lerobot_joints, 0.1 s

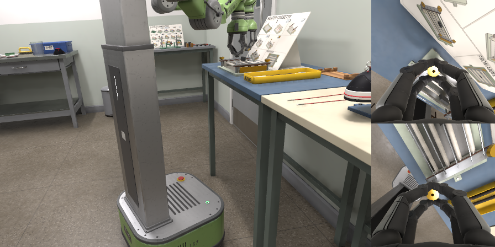R joints -26 -33 79 67 119 148 -167, 397 -44 922, 0 0 -100, 67 -74 0, 0, tips 19 -5 146, 18 2 146, -18 4 146, -18 -2 146. L joints -6 26 53 18 41 -120 159, 632 138 922, 0 0 -100, 37 -93 0, 0, tips 19 5 146, 18 -2 146, -18 -3 146, -18 3 147. Torso joints 734. Base. Camera -446 -997 1055, 46 81 -35, 86 -51 -6
{"right_j1.pos": -26.1, "right_j2.pos": -33.1, "right_j3.pos": 79.3, "right_j4.pos": 66.8, "right_j5.pos": 119.4, "right_j6.pos": 148.2, "right_j7.pos": -166.6, "right_grip.pos": 0, "right_thumb_x.pos": 18.9, "right_thumb_y.pos": -5.2, "right_thumb_z.pos": 146.3, "right_index_x.pos": 18.4, "right_index_y.pos": 1.9, "right_index_z.pos": 145.5, "right_middle_x.pos": -18.4, "right_middle_y.pos": 3.8, "right_middle_z.pos": 145.7, "right_ring_x.pos": -18.4, "right_ring_y.pos": -2.3, "right_ring_z.pos": 145.8, "left_j1.pos": -6.1, "left_j2.pos": 26.0, "left_j3.pos": 53.4, "left_j4.pos": 17.6, "left_j5.pos": 40.7, "left_j6.pos": -119.6, "left_j7.pos": 158.6, "left_grip.pos": 0, "left_thumb_x.pos": 19.2, "left_thumb_y.pos": 4.9, "left_thumb_z.pos": 146.2, "left_index_x.pos": 18.4, "left_index_y.pos": -1.5, "left_index_z.pos": 145.6, "left_middle_x.pos": -18.4, "left_middle_y.pos": -3.2, "left_middle_z.pos": 146.2, "left_ring_x.pos": -18.4, "left_ring_y.pos": 2.9, "left_ring_z.pos": 146.7, "t1.pos": 733.6, "forward.pos": 0.0, "left.pos": 0.0, "turn_left.pos": 0.0}

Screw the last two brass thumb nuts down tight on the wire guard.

{"right_j1.pos": -27.3, "right_j2.pos": -31.6, "right_j3.pos": 79.1, "right_j4.pos": 64.1, "right_j5.pos": 121.7, "right_j6.pos": 145.3, "right_j7.pos": -173.6, "right_grip.pos": 0, "right_thumb_x.pos": 18.1, "right_thumb_y.pos": 4.2, "right_thumb_z.pos": 141.8, "right_index_x.pos": 18.4, "right_index_y.pos": -11.1, "right_index_z.pos": 138.6, "right_middle_x.pos": -18.4, "right_middle_y.pos": -9.6, "right_middle_z.pos": 138.9, "right_ring_x.pos": -18.4, "right_ring_y.pos": 10.8, "right_ring_z.pos": 139.0, "left_j1.pos": -7.1, "left_j2.pos": 26.0, "left_j3.pos": 53.4, "left_j4.pos": 16.4, "left_j5.pos": 39.7, "left_j6.pos": -117.7, "left_j7.pos": 166.5, "left_grip.pos": 0, "left_thumb_x.pos": 18.2, "left_thumb_y.pos": -4.1, "left_thumb_z.pos": 141.3, "left_index_x.pos": 18.4, "left_index_y.pos": 12.5, "left_index_z.pos": 138.4, "left_middle_x.pos": -18.4, "left_middle_y.pos": 10.6, "left_middle_z.pos": 138.7, "left_ring_x.pos": -18.4, "left_ring_y.pos": -13.8, "left_ring_z.pos": 138.5, "t1.pos": 733.8, "forward.pos": 0.0, "left.pos": 0.0, "turn_left.pos": 0.0}
